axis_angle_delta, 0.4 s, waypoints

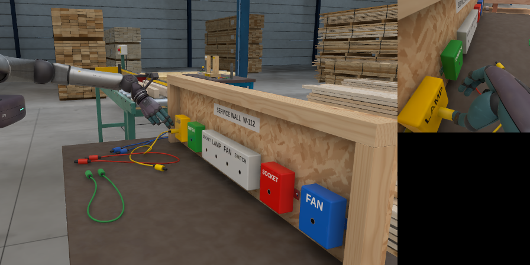R 642 299 113, 58 15 -80, 27 -96 1, 36, tips 14 21 125, 24 71 125, 7 72 125, -10 41 63, -22 40 56. Base. Camera 701 -1123 412, 4 97 -23, 100 -5 0

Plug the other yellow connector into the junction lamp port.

position: -3.7 -10.6 0.5; rotation: -0.15 0.11 -0.98 26.2; gripper: 3.5; thumb: 0.0 0.0 0.0; index: 0.0 0.0 0.0; middle: 0.0 0.0 0.0; ring: 0.0 0.0 0.3; little: 0.0 -0.1 0.3
base: 0.0 0.0 0.0
